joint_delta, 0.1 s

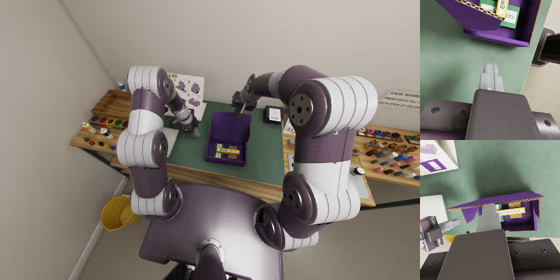R joints -18 16 15 95 11 31 9, 514 -20 1178, 34 21 -92, 5 -98 -20, 0. L joints 9 31 23 98 35 36 -126, 445 175 1013, 0 -34 -94, -100 -5 2, 0. Torso joints 825. Base. Camera 11 14 1686, 52 10 -85, 19 -98 0

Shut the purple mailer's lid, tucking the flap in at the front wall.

R500505502498502495498500 L500500500500500500500501 B500500500
